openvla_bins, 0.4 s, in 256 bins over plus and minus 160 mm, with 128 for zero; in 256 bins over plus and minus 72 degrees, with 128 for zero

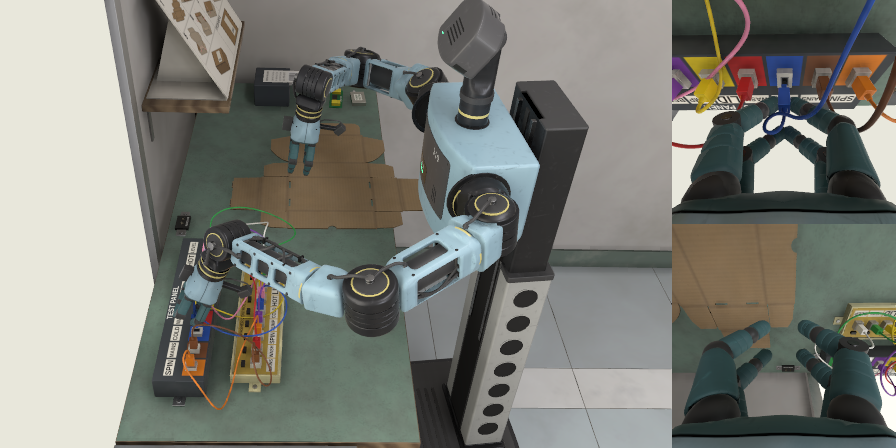R -89 -145 1716, -18 75 63, 2 64 -76, 28, tips 18 -22 131, 19 22 131, -19 22 131, -19 -22 131. L -299 181 1434, -46 69 56, 0 64 -77, 5, tips 19 11 129, 19 -10 130, -19 -4 128, -19 5 129. Base. Camera 1173, 4 -77 -64

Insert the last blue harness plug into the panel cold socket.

128 128 128 128 128 128 63 128 128 128 128 128 128 128 128 128 128 128 128 128 136 134 128 128 128 0 128 128 128 128 128 128 128 128 128 128 128 128 128 128 128
